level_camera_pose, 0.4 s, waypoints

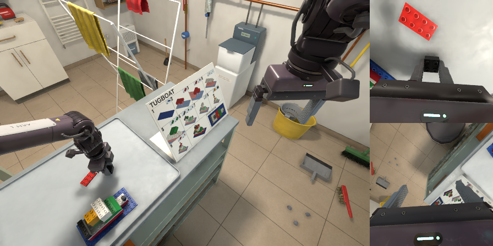R 204 280 261, 0 100 0, -100 0 -4, 110. L -325 680 340, 0 100 0, -6 0 100, 30. Base. Camera 704, 0 75 66, 100 0 0
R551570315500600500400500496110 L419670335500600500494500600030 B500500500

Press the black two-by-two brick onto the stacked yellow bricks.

L419667335499600500493500600000
